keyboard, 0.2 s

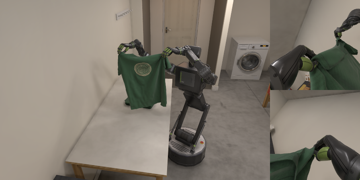R -166 525 1637, -59 65 -48, -51 -76 -40, 0, tips 18 50 121, 20 60 127, 4 49 123, -13 49 122, -27 51 109. L 219 549 1561, -77 57 -28, 54 82 19, 0, tips 17 -47 121, 23 -59 127, 5 -55 125, -13 -49 122, -28 -51 110. Base. Camera 1201, -3 49 87, 100 6 0

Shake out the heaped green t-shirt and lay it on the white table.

R> f49 L> f48 w1
